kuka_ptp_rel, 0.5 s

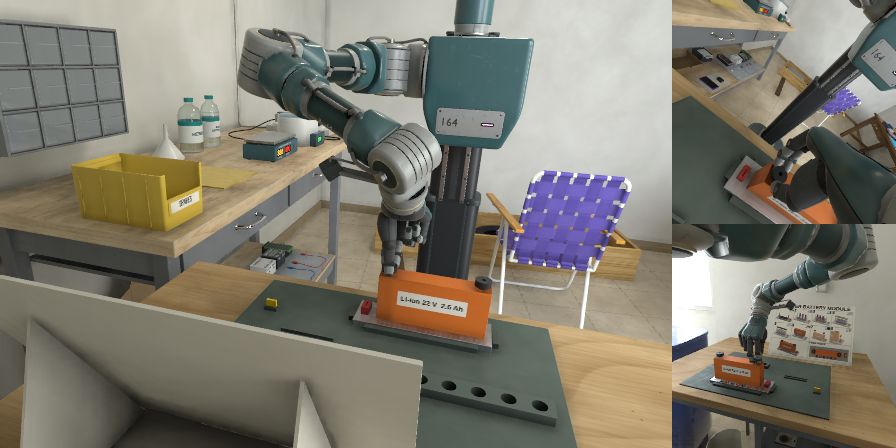R joints 93 28 -110 91 123 -92 -126, 430 -72 935, 0 0 -100, -100 -6 0, 17, tips 14 28 124, 25 60 126, 7 60 125, -10 42 56, -21 41 52. Torso joints 725. Base. Camera 1101 28 1250, -90 -26 -35, -29 96 4

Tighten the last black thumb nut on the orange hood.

PTP_REL {A1 -1.70, A2 16.58, A3 2.56, A4 11.27, A5 0.83, A6 28.06, A7 42.77}
GRIP(1.4)
SET_thumb({thumb_x 1.2, thumb_y 7.3, thumb_z -4.1})
SET_index({index_x -0.3, index_y -2.9, index_z -2.0})
SET_middle({middle_x -1.0, middle_y -3.0, middle_z -2.0})
SET_ring({ring_x 0.4, ring_y 1.7, ring_z -0.3})
SET_torso({t1 -1.7})
